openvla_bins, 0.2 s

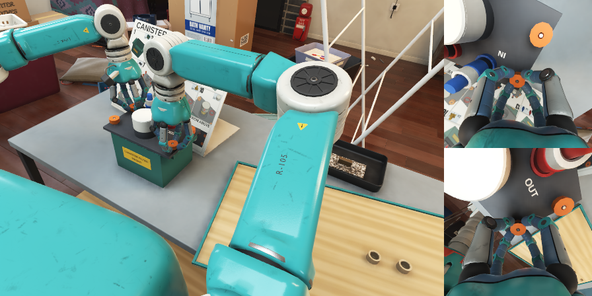R -115 -10 680, -7 77 63, 96 24 -18, 20, tips 0 -17 123, 17 0 123, 0 17 123, -17 0 122. L -240 -115 794, 8 82 56, -79 40 -47, 20, tips 0 16 122, 17 0 123, 0 -17 123, -16 0 121. Base. Camera 566, 6 -77 -63

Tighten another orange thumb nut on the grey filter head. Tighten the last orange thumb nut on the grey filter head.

128 128 128 128 124 124 11 128 125 129 132 128 130 128 132 130 125 128 130 128 128 128 128 123 125 10 128 131 129 133 127 131 128 124 130 124 127 130 128 128 128
